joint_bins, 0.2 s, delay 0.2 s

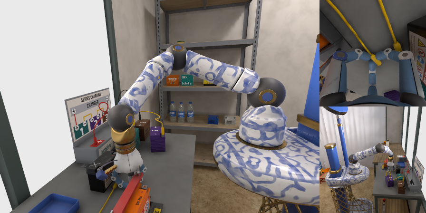R joints 23 63 57 98 117 -61 -52, 518 123 -1, -4 -5 -100, 37 -93 3, 12, tips 0 -14 131, 14 8 132, -11 5 131. Torso joints 518. Base. Camera 392 566 393, 5 -97 -26, -100 -5 -4

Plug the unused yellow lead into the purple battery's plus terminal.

128 129 128 127 128 128 128 0 128 128 129 127 128 128 128 128 128 128 128 128 128
